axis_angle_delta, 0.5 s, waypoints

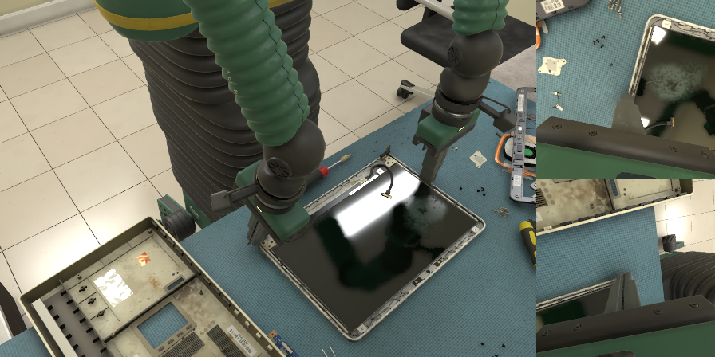R 392 -247 31, -28 0 -96, -96 -1 28, 1. L 476 91 19, 0 0 -100, 2 -100 0, 0. Camera 751 -518 659, -52 43 -74, 63 78 1

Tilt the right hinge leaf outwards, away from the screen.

right position: 0.1 0.0 -0.2; rotation: 0.37 0.53 0.77 0.2; gripper: 1.8
left position: 0.0 0.0 -0.5; rotation: 0.00 0.76 0.65 0.1; gripper: 0.0
